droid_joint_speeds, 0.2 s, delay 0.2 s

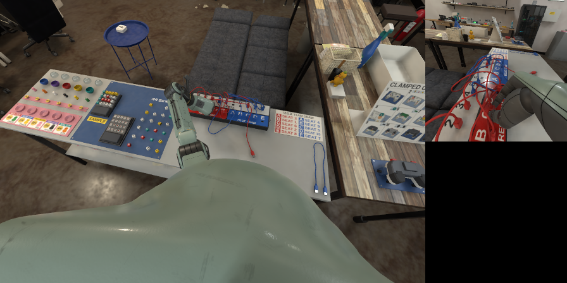R joints -31 34 59 -43 -96 136, 703 181 69, 48 -2 -88, -15 -99 -6, 1, tips 19 41 149, 22 69 150, 8 54 76, -13 51 67. Torso joints 617. Base. Camera 92 15 847, 46 10 -88, 23 -97 0

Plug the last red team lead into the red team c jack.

[-0.07, -0.48, 0.57, -0.25, 0.45, 0.00, 1.00, 0.000, 0.000, 0.000, 0.000, 0.000, 0.000, 0.000, 0.000, 0.000, 0.000, 0.000, 0.000, 0.000, 0.000, 0.000, 0.00]
